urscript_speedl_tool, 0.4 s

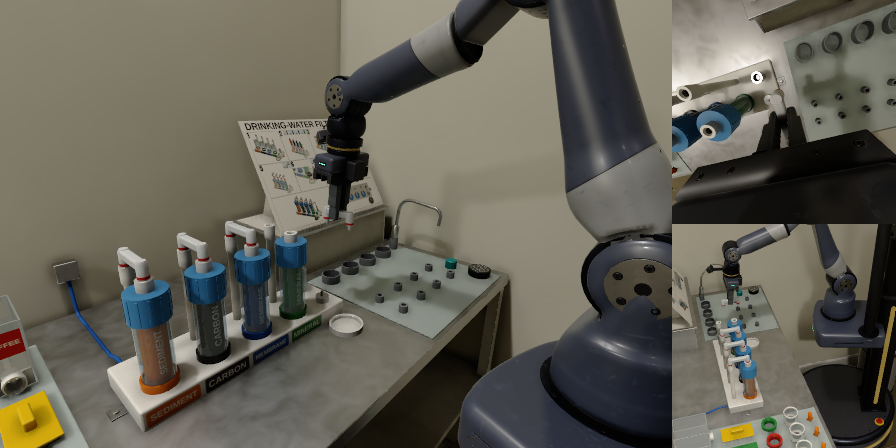R 5 206 718, -8 99 8, 67 -1 74, 13. Base. Camera 418, 0 31 95, 100 -1 0

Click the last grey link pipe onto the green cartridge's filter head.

speedl(in_tool([0.080, -0.232, -0.073, 0.00, 0.00, 0.00]), a=5)
rq_move(255)
set_base([0.000, 0.000, 0.000])
